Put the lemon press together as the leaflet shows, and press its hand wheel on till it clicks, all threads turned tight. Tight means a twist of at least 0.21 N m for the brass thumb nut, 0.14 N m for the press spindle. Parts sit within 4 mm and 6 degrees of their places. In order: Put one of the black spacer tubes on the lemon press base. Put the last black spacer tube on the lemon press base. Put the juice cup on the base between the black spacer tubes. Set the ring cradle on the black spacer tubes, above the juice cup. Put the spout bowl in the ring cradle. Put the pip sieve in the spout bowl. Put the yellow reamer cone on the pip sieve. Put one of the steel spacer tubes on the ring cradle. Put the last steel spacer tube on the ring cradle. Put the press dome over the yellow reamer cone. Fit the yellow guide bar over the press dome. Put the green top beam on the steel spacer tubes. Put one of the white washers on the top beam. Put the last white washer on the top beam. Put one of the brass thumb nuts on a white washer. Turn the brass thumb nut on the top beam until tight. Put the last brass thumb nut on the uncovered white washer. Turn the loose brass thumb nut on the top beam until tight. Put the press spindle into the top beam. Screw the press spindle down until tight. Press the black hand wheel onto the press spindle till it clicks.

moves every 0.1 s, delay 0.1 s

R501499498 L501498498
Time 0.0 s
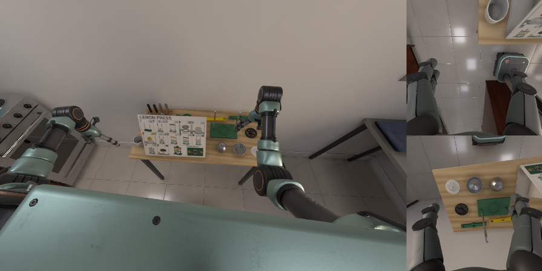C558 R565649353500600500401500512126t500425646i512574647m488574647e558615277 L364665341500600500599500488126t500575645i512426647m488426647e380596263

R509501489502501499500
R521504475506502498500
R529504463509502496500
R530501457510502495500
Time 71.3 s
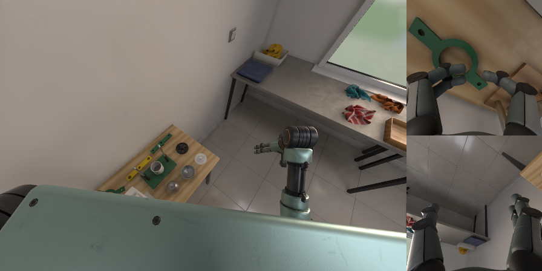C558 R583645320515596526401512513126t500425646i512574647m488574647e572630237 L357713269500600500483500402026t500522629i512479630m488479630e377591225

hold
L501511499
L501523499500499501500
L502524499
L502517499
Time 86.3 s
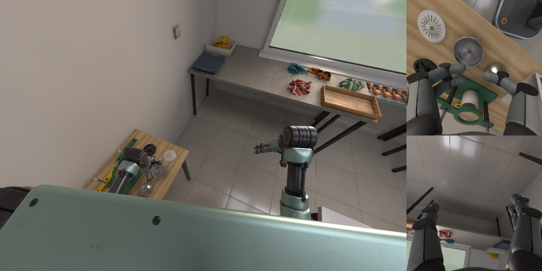C558 R583645320515595526402512513126t500425646i512574647m488574647e572630237 L429694313499600506509506401029t500524629i512477631m488478631e416625232

L501524511496499499500t500523515i500473514m500473514
L500514504t500525511i500482507m500482507
Li500486502m500486502
Lt500510501
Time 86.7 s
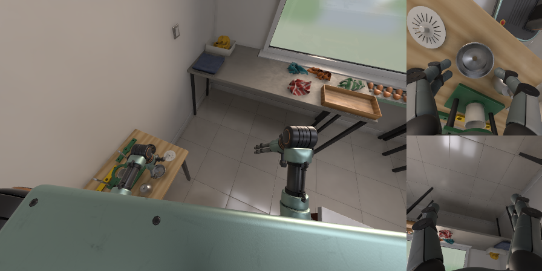C558 R583645320514596526401512513126t500425646i512574647m488574647e572630236 L429704318500600499510499401084t500550645i512449646m488449646e421627241

Li500495500m500495500
hold
hold
hold
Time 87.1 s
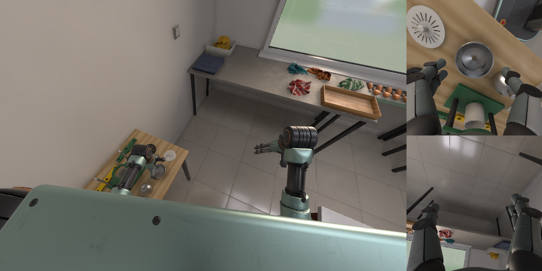C558 R583645320515596526401512513126t500425646i512574647m488574647e572630237 L429704318500600500510500401101t500560646i512441647m488441647e421628242

hold
L500513499
L500525499
L501525500
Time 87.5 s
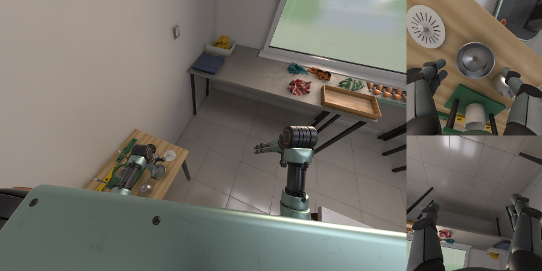C558 R583645320515596526401512513126t500425646i512574647m488574647e572630236 L429706318500600500510500401101t500559646i512441647m488441647e422628242

L500518500
L500510500
hold
hold
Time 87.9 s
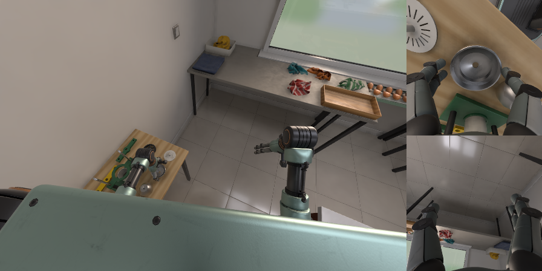C558 R583645320515596526401512513126t500425646i512574647m488574647e572630236 L429715319500600500510500401101t500560646i512441647m488441647e425628244

hold
hold
L500500499t500495500i500504500m500504500
L499501499i500505500m500505500
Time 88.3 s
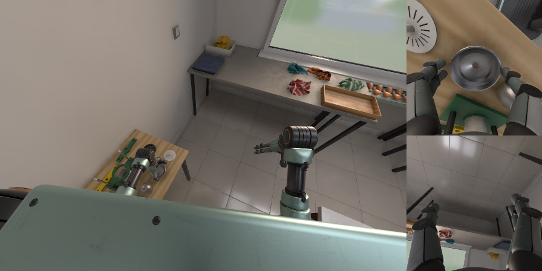C558 R583645320515596526401512513126t500425646i512574647m488574647e572630236 L429715319500600500510500401101t500559646i512441647m488441647e425628244

Lt500495500i500505500m500505500
Li500505500m500505500
Li500505500m500505500
Li500505500m500505500
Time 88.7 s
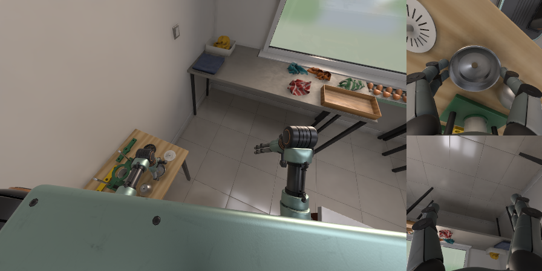C558 R583645320515596526401512513126t500425646i512574647m488574647e572630236 L429716319500600500510500401091t500555646i512447646m488447647e425628244

Lt500498500i500505500m500505500
Lt500501500i500505500m500501500
Lt500497500i500503500m500502500
Lt500490500i500507500m500507500
L500496499t500482500i500511500m500513500
L499481498t500482500i500513500m500514500
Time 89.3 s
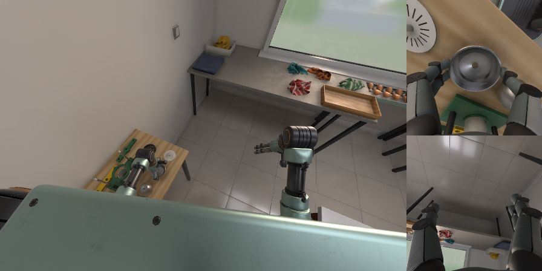C558 R583645320515596526401512513126t500425646i512574647m488574647e572630236 L429715319500600500510500401086t500554645i512451646m488451646e425628244

L496466496t500480500i500515500m500516500
L489462492t500481499
L482466488
L474471484
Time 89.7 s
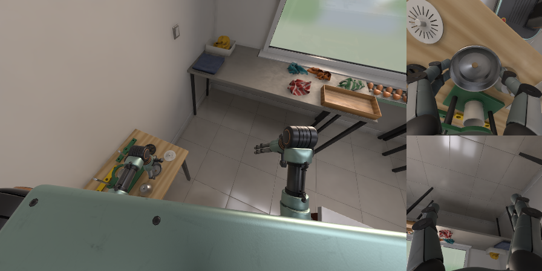C558 R583645320514596526401511513126t500425646i512574647m488574647e572630236 L425702316500600500510500401084t500553646i512452647m488451647e419627240

L466475480
L462479478500500499500
L460480479
L459481481
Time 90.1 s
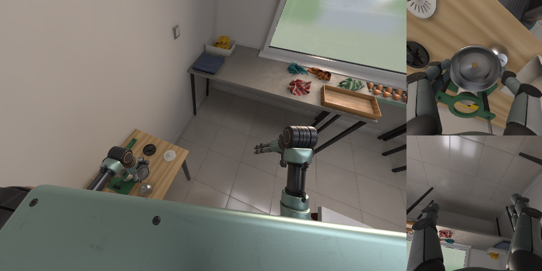C558 R583645320515596526401512513126t500425646i512574647m488574647e572630236 L411692308500600501510500401084t500552646i512452647m488451647e398616233

L459482485
L461486494
L464490502
L466496510
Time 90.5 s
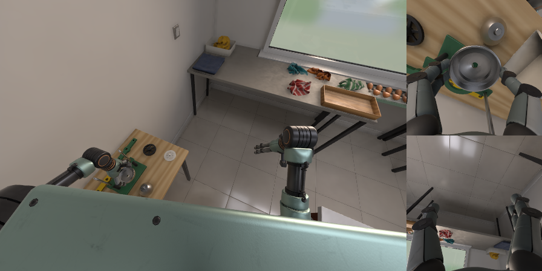C558 R583645320515595526401512513126t500425646i512574647m488574647e572630237 L393685304501600500510500401084t500552646i512452647m488451647e376592235

L471502516
L478507515
L487510510
L495507504
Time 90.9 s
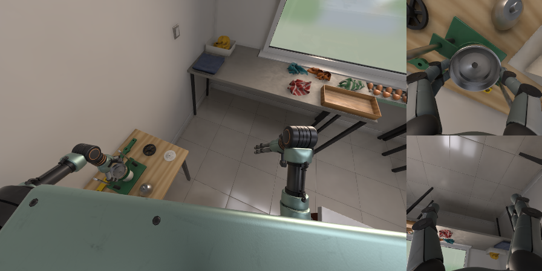C558 R583645320515596526401512513126t500425646i512574647m488574647e572630236 L382688309501600500510500401084t500552646i512452647m488451647e374591239

hold
L501499499
hold
hold
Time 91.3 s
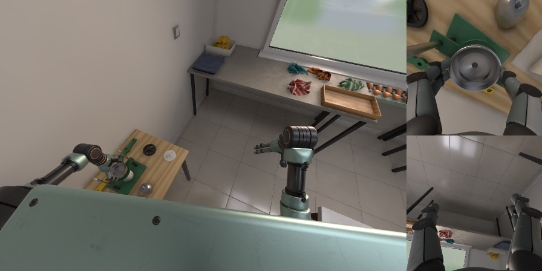C558 R583645320515596526401512513126t500425646i512574647m488574647e572630236 L381689311501600500510500400084t500552646i512452647m488451647e376594240

hold
hold
L501498498
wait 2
L502498499
hold
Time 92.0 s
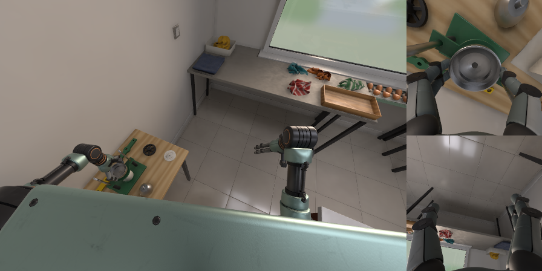C558 R583645320515596526401512513126t500425646i512574647m488574647e572630236 L381689310501600500510500400084t500552646i512452647m488451647e376594240

hold
L501499499
L502499499
L502500499
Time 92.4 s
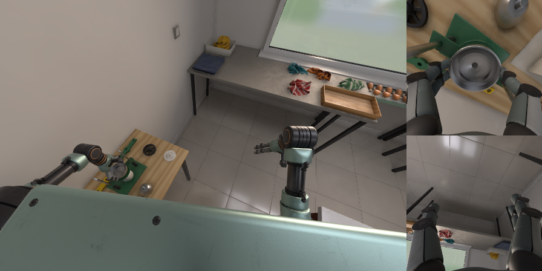C558 R583645320515596526401512513126t500425646i512574647m488574647e572630236 L381689310501600500510500400084t500552646i512452647m488451647e376594240

L502502499
L501503499
L501503499499500501500
L501503499
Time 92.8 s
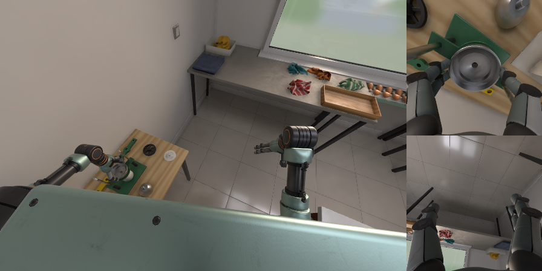C558 R583645320515596526401512513126t500425646i512574647m488574647e572630236 L381690310500600500510500400084t500552646i512452647m488451647e377596239

L501503499
L501504499
L501504499
L501498499
